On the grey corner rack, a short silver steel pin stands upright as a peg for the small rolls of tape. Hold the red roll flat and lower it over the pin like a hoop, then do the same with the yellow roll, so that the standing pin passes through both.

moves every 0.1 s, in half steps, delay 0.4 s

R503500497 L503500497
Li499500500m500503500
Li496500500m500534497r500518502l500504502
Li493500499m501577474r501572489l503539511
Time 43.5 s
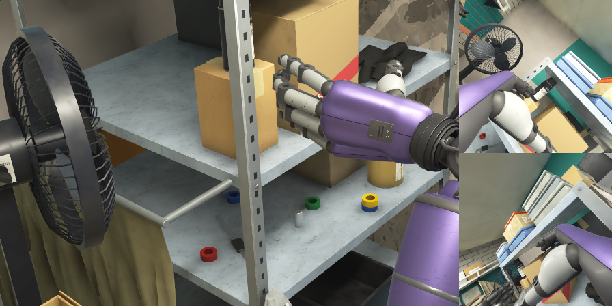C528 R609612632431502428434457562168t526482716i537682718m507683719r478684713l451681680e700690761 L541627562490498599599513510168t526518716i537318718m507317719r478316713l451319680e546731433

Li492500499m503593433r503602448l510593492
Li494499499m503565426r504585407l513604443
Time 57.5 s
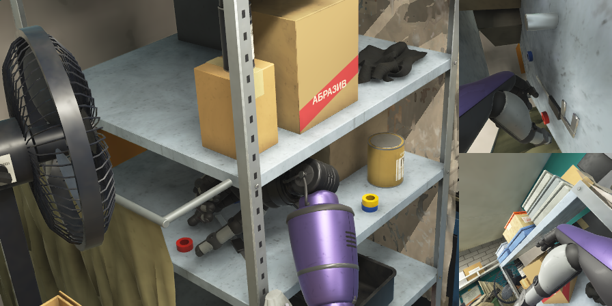C528 R608612632431502428434457562168t526482716i537682718m507683719r478684713l451681680e700690761 L462748617417552479525500403118t526502720i541331721m508383706r480409688l464429656e547776505

Li497500500m502494500l500493497
Li498500500m502499500
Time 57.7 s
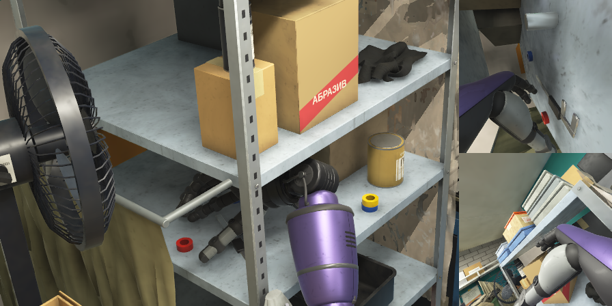C528 R608612632431502428434457562168t526482716i537682718m507683719r478684713l451681680e700690761 L462748618417552479525500403166t526517717i545318719m504332720r478336716l452343689e547776505

hold
Li498500500m501500500
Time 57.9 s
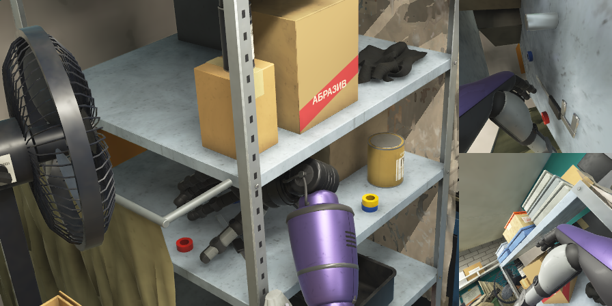C528 R609612632431502428434457562168t526482716i537682718m507683719r478684713l451681680e700690761 L462748618417551479525500403168t526518716i541317718m503320719r479328714l451323682e547776505

Li497500500m501515500r500504500
Li494500500m501552489r500543499l501516507
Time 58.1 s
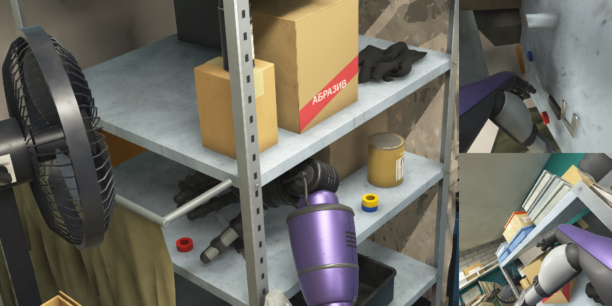C528 R608612632431502428434457562168t526482716i537682718m507683719r478684713l451681680e700690761 L462748618417551479525500403168t526519716i540317718m505316719r478316713l451320680e547776505

Li491501499m502590453r502595469l506567506
Li492500499m504581424r504601425l512604468
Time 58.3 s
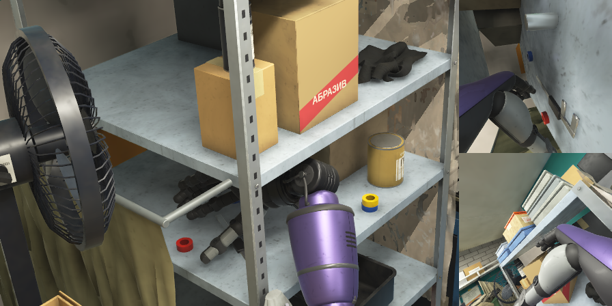C528 R608612632431502428434457562168t526482716i537682718m507683719r478684713l451681680e700690761 L462748617417551479525500403168t526519716i539317718m505317719r478316713l451321681e547776505

Li494498499m510546430r503559414l510585425
L502498499500500500500m503514468r502517445l506537426
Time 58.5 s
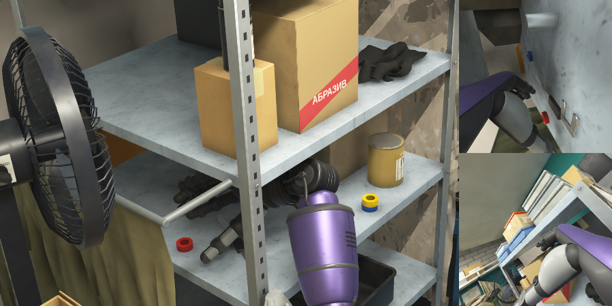C528 R608612632431502428434457562168t526482716i537682718m507683719r478684713l451681680e700690761 L462748618417551479525500403164t526519716i536317718m506340718r478330714l452326684e547776505

Lm500504488
Li500499500m500501493r500500496
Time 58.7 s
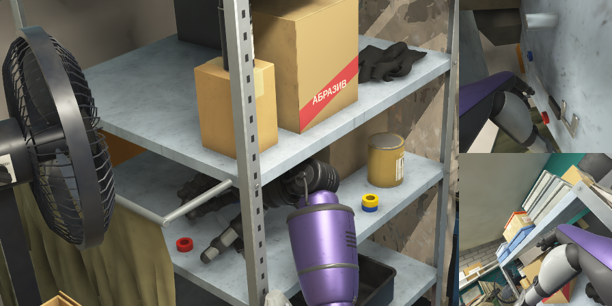C528 R608612632431502428434457562168t526482716i537682718m507683719r478684713l451681680e700690761 L462748617417551478525500403133t526519716i530322719m503397688r478394696l455372693e547776505

Lr500500496l502500496
Lm500500497r500500496l501500497
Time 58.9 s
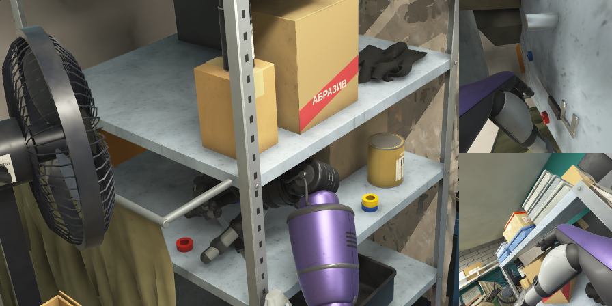C528 R609612632431502428434457562168t526482716i537682718m507683719r478684713l451681680e700690761 L462748617417551479525500403122t526519716i527319718m511423637r481429626l463434621e547776505

Lr500500496l501500497
Lt500489502i500506501r500499496l500498495
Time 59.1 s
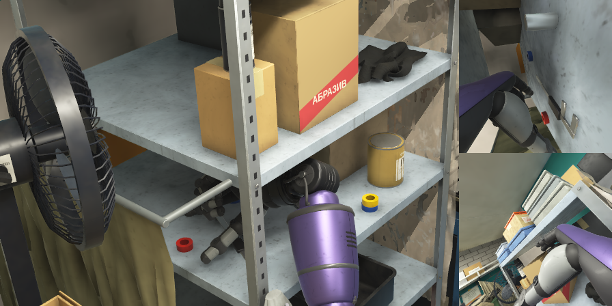C528 R608612632431502428434457562168t526482716i537682718m507683719r478684713l451681680e700690761 L462748618417551478525500403122t527519716i526318717m511423635r482431623l463433612e547776506

Lt500482502i500513501
Lt500484501i500512500
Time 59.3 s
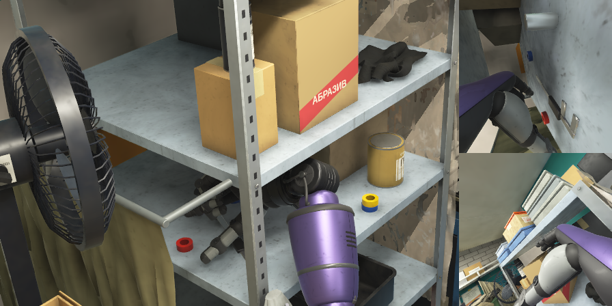C528 R608612632431502428434457562168t526482716i537682718m507683719r478684713l451681680e700690761 L462748618417551478525500403121t526519716i527320718m511424630r482430621l463433610e547776506

Lt500489500
Lt500489500i500508499
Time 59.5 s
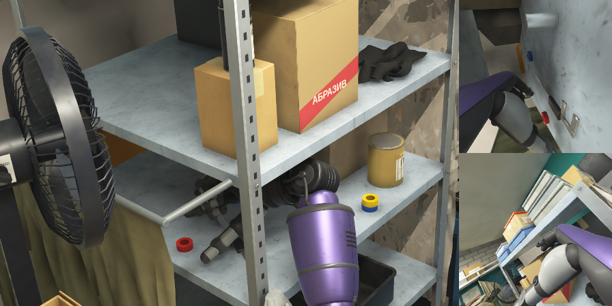C528 R608612632431502428434457562168t526482716i537682718m507683719r478684713l451681680e700690761 L462748618417551478525500403120t526518716i527321718m511424630r482430619l463433608e547776506

Lt500488500i500512500
Lt500489500i500513500
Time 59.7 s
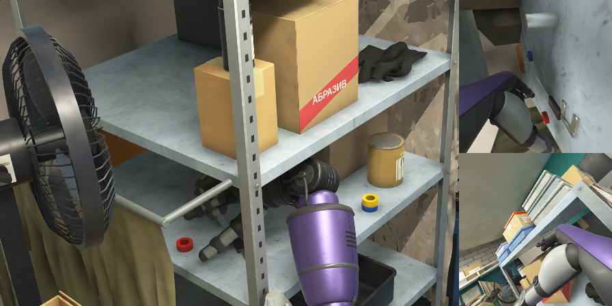C528 R608612632431502428434457562168t526482716i537682718m507683719r478684713l451681680e700690761 L462748618417551478525500403100t527504718i527333721m511424630r482430616l463431604e547776506

Lt500490500i500512500
Lt500490500i500512500
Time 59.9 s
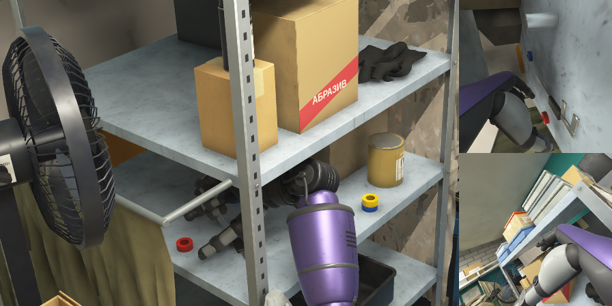C528 R608612632431502428434457562168t526482716i537682718m507683719r478684713l451681680e700690761 L462748618417551478525500403090t527496718i527337719m511424630r482430616l462431604e547776506

Lt500491500i500512500
Lt500491500i500512500
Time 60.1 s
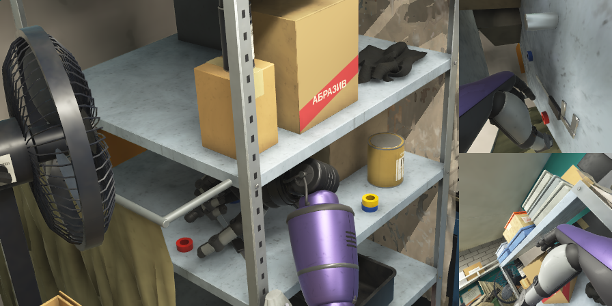C528 R608612632431502428434457562168t526482716i537682718m507683719r478684713l451681680e700690761 L462748618417551478525500403077t527488718i527347719m511424630r482430616l462431604e547776506

Lt500491500i500512500
Lt500491500i500512500
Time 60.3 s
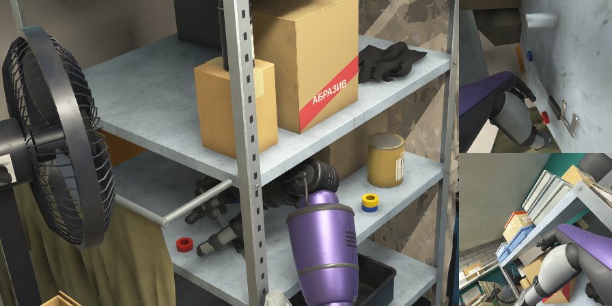C528 R608612632431502428434457562168t526482716i537682718m507683719r478684713l451681680e700690761 L462748618417551478525500403067t527482718i527355719m511424630r482430616l462431604e547776506

Lt500491500i500511500
Lt499490500i499505500
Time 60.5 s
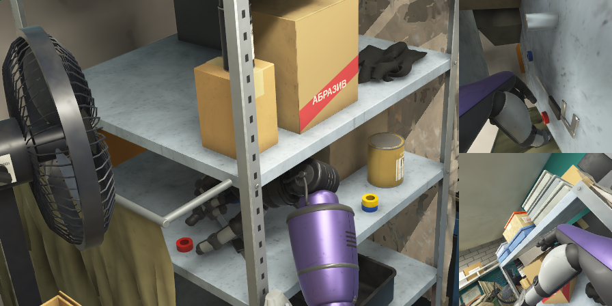C528 R608612632431502428434457562168t526482716i537682718m507683719r478684713l451681680e700690761 L462748618417551478525500403058t527477718i527362719m511424630r482430616l462431604e547776506

Lt500501500i499500500
Lt500498499i500505499m500500497r500500497l501500498
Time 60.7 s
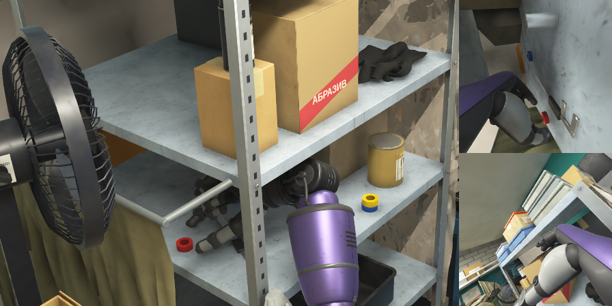C528 R608612632431502428434457562168t526482716i537682718m507683719r478684713l451681680e700690761 L462748618417551478525500403048t527471718i527370719m511424630r482430616l462431604e547776506

Lt500495500i500502500m499500500r500500499l501500500
Lt500494500i500502500m499500500l501500500
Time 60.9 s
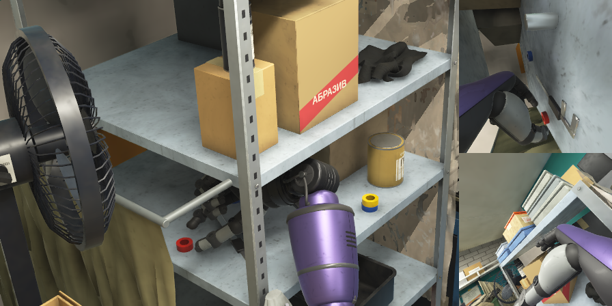C528 R608612632431502428434457562168t526482716i537682718m507683719r478684713l451681680e700690761 L462748618417551478525500403041t527467718i527375719m511424630r482430616l462431604e547776506

Lt500494500i500502500m500500496r500499496l501500497
Lt500498500i499500500m500500501r500500501l501500501
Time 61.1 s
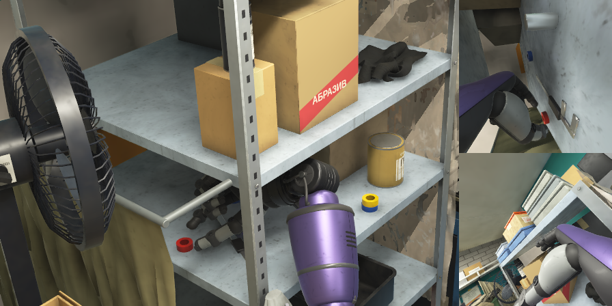C528 R608612632431502428434457562168t526482716i537682718m507683719r478684713l451681680e700690761 L462748618417551478525500403040t527466718i526376719m511424629r482430615l463431604e547776506

Lt500499500
hold
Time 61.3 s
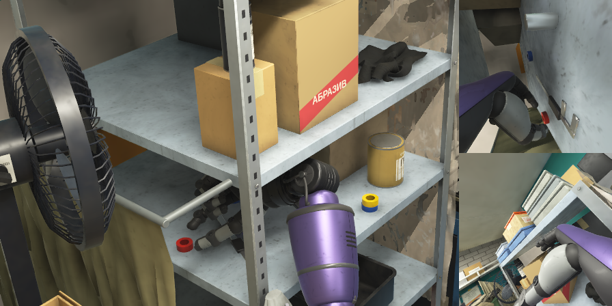C528 R608612632431502428434457562168t526482716i537682718m507683719r478684713l451681680e700690761 L462748618417551478525500403035t526462718i527377719m511424629r482430615l463431603e547776506

hold
hold
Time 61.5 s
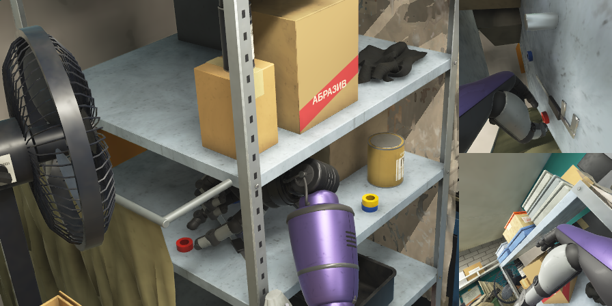C528 R608612632431502428434457562168t526482716i537682718m507683719r478684713l451681680e700690761 L462748618417551478525500403031t526459718i527379719m511424627r482430613l463431602e547776506

hold
hold
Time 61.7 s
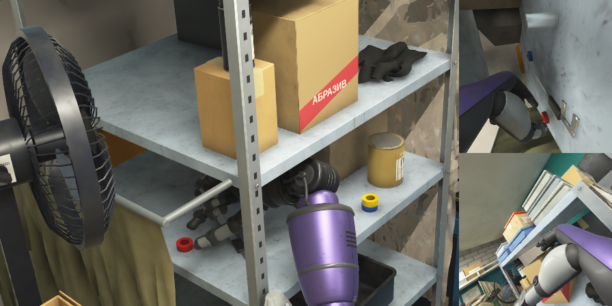C528 R608612632431502428434457562168t526482716i537682718m507683719r478684713l451681680e700690761 L462748618417551478525500403032t526459718i526377719m511424629r482430616l463431604e547776506

hold
Li500501500
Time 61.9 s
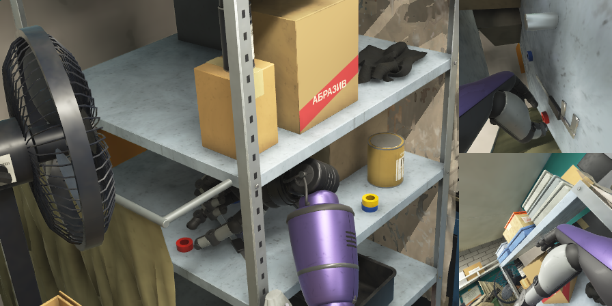C528 R608612632431502428434457562168t526482716i537682718m507683719r478684713l451681680e700690761 L462748618417551478525500403032t526459718i526377719m511424630r482430616l463431604e547776506

hold
hold
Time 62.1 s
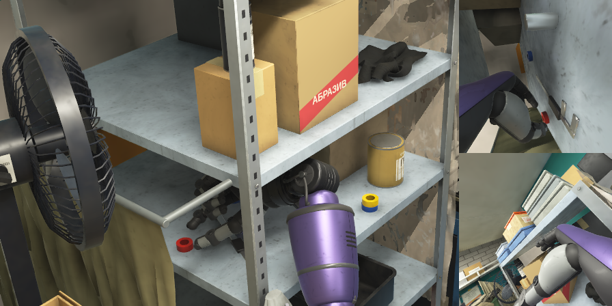C528 R608612632431502428434457562168t526482716i537682718m507683719r478684713l451681680e700690761 L462748618417551478525500403032t526459718i526377719m511424630r482430616l463431604e547776506

hold
hold
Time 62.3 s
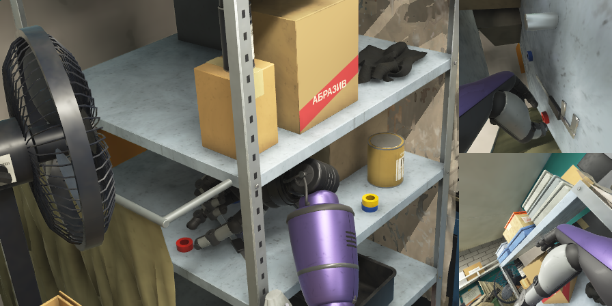C528 R608612632431502428434457562168t526482716i537682718m507683719r478684713l451681680e700690761 L462748618417551478525500403032t526459718i526377719m511424630r482430616l463431604e547776506

hold
hold
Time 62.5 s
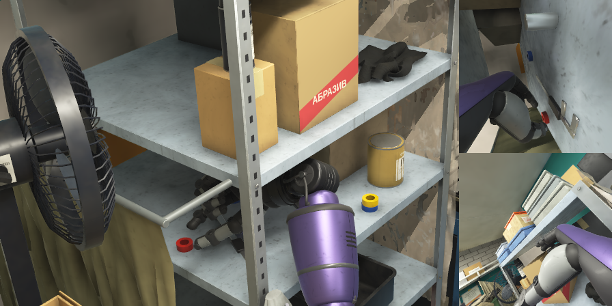C528 R608612632431502428434457562168t526482716i537682718m507683719r478684713l451681680e700690761 L462748618417551478525500403032t526459718i527377720m511424630r482430616l463431604e547776506

hold
hold
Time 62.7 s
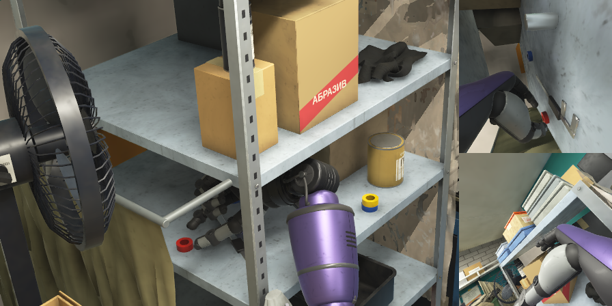C528 R608612632431502428434457562168t526482716i537682718m507683719r478684713l451681680e700690761 L462748618417551478525500403032t526459718i527377720m511424630r482430616l463431604e547776506

hold
hold
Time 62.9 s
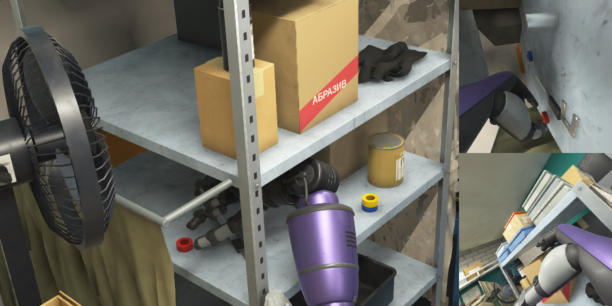C528 R608612632431502428434457562168t526482716i537682718m507683719r478684713l451681680e700690761 L462748618417551478525500403032t526459718i527377720m511424630r482430616l463431604e547776506

hold
hold
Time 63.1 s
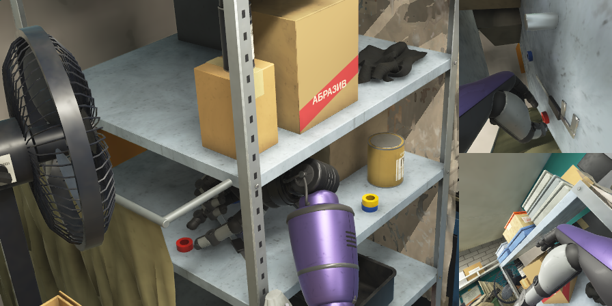C528 R608612632431502428434457562168t526482716i537682718m507683719r478684713l451681680e700690761 L462748618417551478525500403032t526459718i527377720m511424630r482430616l463431604e547776506

hold
L493500496
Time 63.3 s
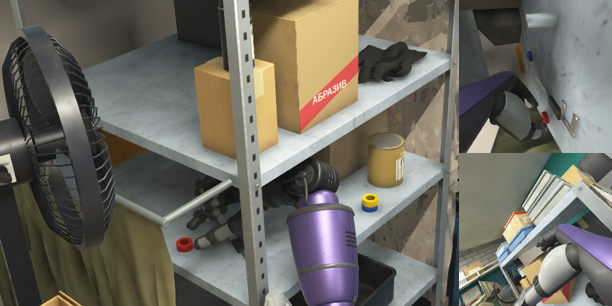C528 R608612632431502428434457562168t526482716i537682718m507683719r478684713l451681680e700690761 L462748618417551478525500403032t526459718i527377720m511424630r482430616l463431604e547776506

L481504493
L475510490
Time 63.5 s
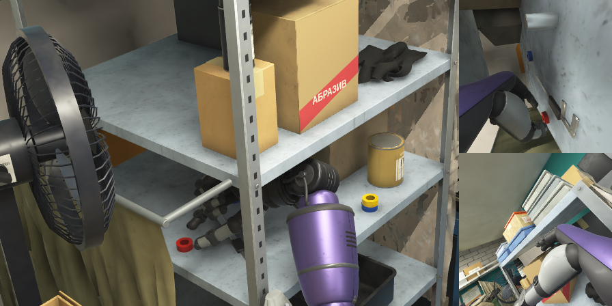C528 R608612632431502428434457562168t526482716i537682718m507683719r478684713l451681680e700690761 L462748618417551478525500403032t526459718i527377720m511424630r482430616l463431604e547776506

L473512491
L481512493
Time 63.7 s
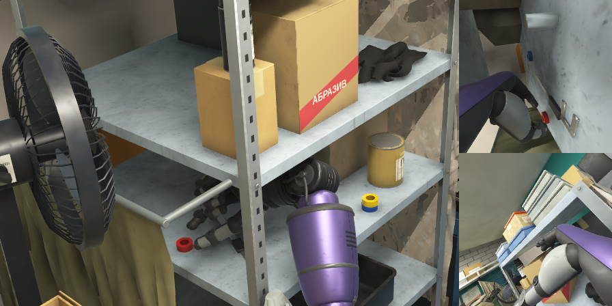C528 R609612632431502428434457562168t526482716i537682718m507683719r478684713l451681680e700690761 L462748618417551478525500403032t526459718i527377720m511424630r482430616l463431604e547776506

L491510496
L499506498
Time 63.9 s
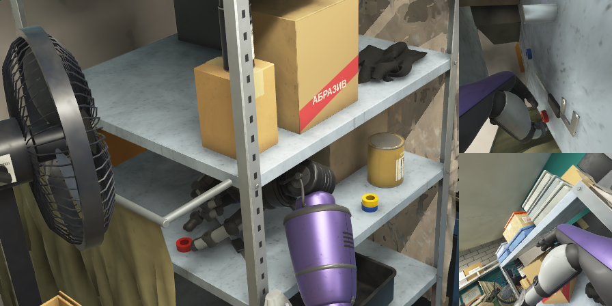C528 R609612632431502428434457562168t526482716i537682718m507683719r478684713l451681680e700690761 L459749617417551478526500403032t526459718i527377720m511424630r482430616l463431604e547776505

hold
L504498499
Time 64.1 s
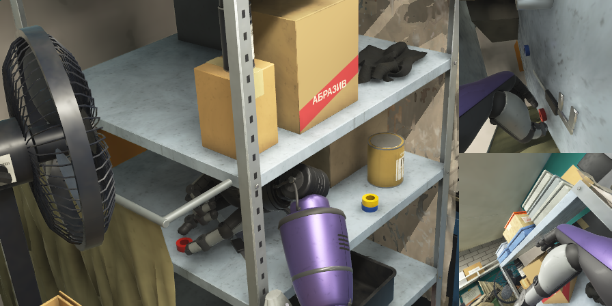C528 R608612632431502428434457562168t526482716i537682718m507683719r478684713l451681680e700690761 L456751616417552478526500403032t526459718i527377720m511424630r482430616l463431604e547776504

hold
Lt500495500i500504500
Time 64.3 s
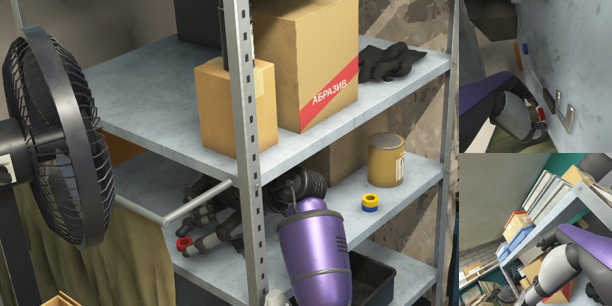C528 R608612632431502428434457562168t526482716i537682718m507683719r478684713l451681680e700690761 L455752615417552478525500403032t526459718i527377720m511424630r482430616l463431604e547776502

Lt500487500i500512500
Li500512500
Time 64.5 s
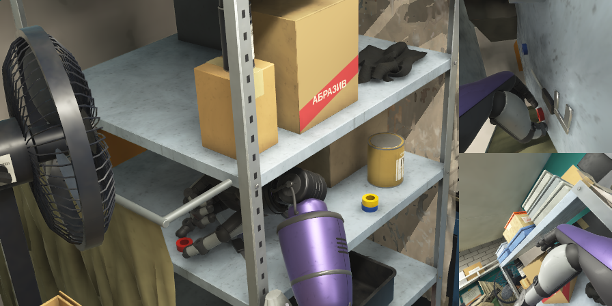C528 R608612632431502428434457562168t526482716i537682718m507683719r478684713l451681680e700690761 L455752615417551478525500403032t526459718i527377720m511424630r482430616l463431604e547776502

Lt500498499i500503499m500500499r500500499l500500499
Lt500498499i500503499m500500495r500499495l500500496
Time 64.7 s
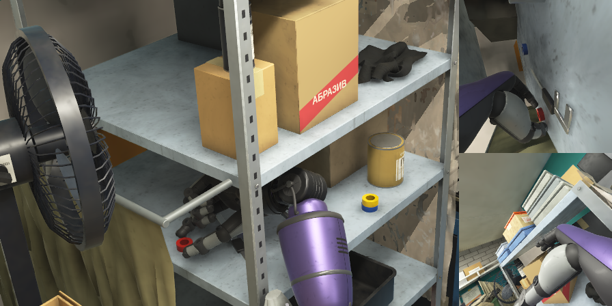C528 R608612632431502428434457562168t526482716i537682718m507683719r478684713l451681680e700690761 L455752615417551478525500403032t526459718i527377720m511424630r482430616l463431604e547776502

Lt500496499i500505499m500501494r500500495l501500495
Li500504500m500500494r500500495l501499496
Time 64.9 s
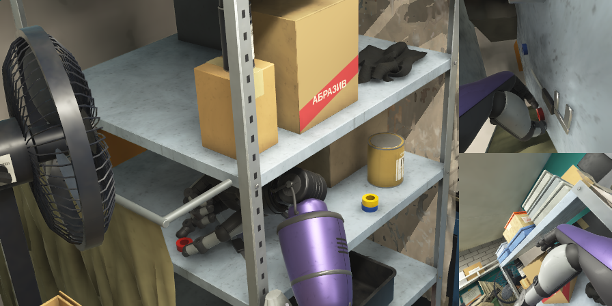C528 R608612632431502428434457562168t526482716i537682718m507683719r478684713l451681680e700690761 L455752615417551478525500403018t526449718i527385720m511424630r482430616l463431604e547776502

Lt500495499m500500495r500499495l501499496
Li500503499m500500495r500499495l501499496
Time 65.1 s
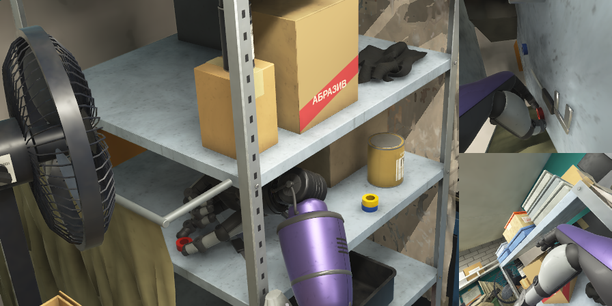C528 R608612632431502428434457562168t526482716i537682718m507683719r478684713l451681680e700690761 L455752615417551478525500403019t526450717i527385719m511424629r482430615l463431604e547776502

Lm500499496r500499496l500499497
Lm500499497r500498497l500499498
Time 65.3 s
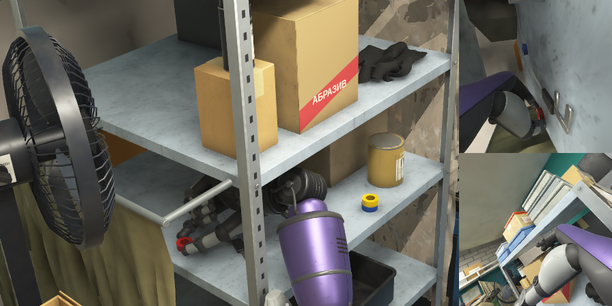C528 R608612632431502428434457562168t526482716i537682718m507683719r478684713l451681680e700690761 L455752615417551478525500403018t526449718i527387720m511424624r482430611l463431600e547777502

L502496499
L506488498500504500500
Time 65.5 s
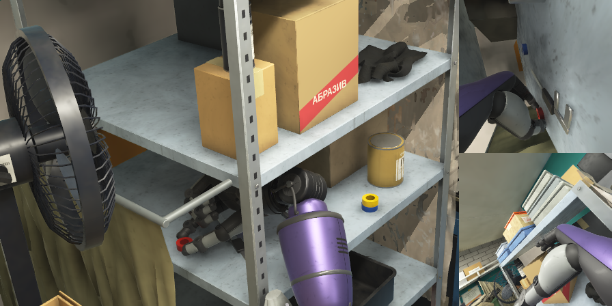C528 R608612632431502428434457562168t526482716i537682718m507683719r478684713l451681680e700690761 L455752615417551478525500403018t526449717i527386720m511424621r483429607l463430597e547777502

L516480498500508500500
L534474495500516500500
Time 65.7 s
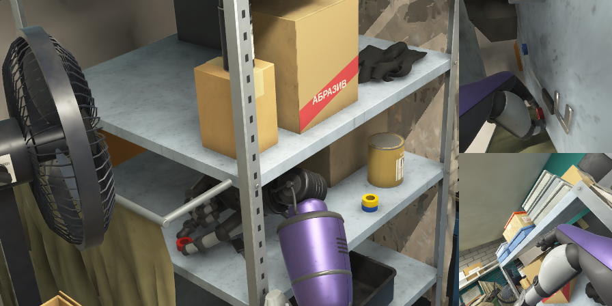C528 R608612632431502428434457562168t526482716i537682718m507683719r478684713l451681680e700690761 L455752615417551478525500403018t526449717i527386720m511423619r483429606l462430596e547777502

L555476496500524500500
L574478497502530499500
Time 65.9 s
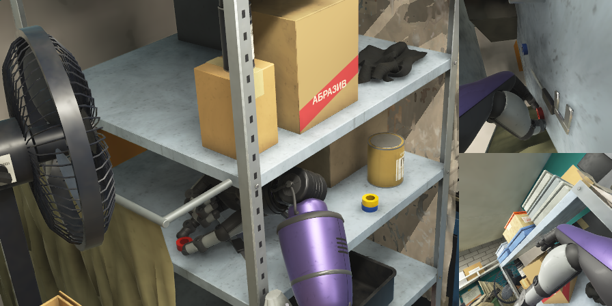C528 R608612632431502428434457562168t526482716i537682718m507683719r478684713l451681680e700690761 L456752616417551479524500403018t526449717i527386719m511423618r483427605l462429595e547776502

L584482498501534498500
L589482501499534498500
